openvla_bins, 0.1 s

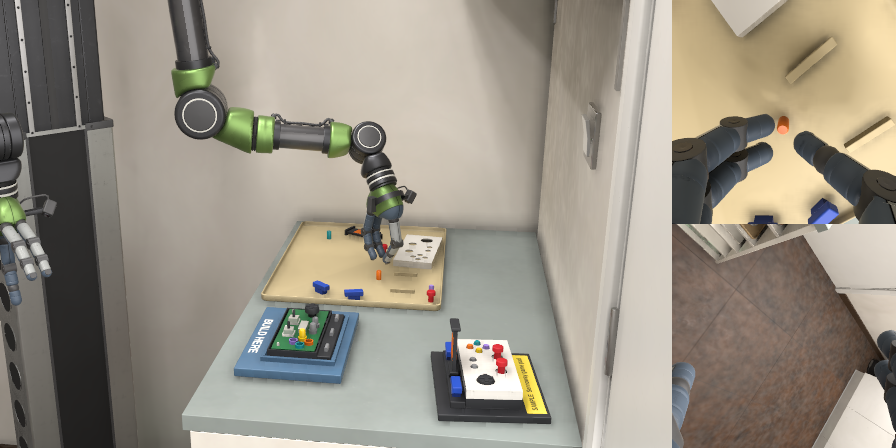R -493 94 1372, 36 92 -16, 52 -34 -78, 126, tips 0 -75 146, 12 74 147, -12 74 147. L 97 63 1818, -3 93 36, 58 31 -76, 14, tips 0 16 146, 12 -15 147, -12 -15 147. Base. Camera 1534, 0 -95 -32

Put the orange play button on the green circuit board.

128 128 128 128 128 128 255 128 128 128 128 128 128 128 128 128 128 128 128 128 128 128 28 128 128 128 128 128 128 128 128 128 128 128 128
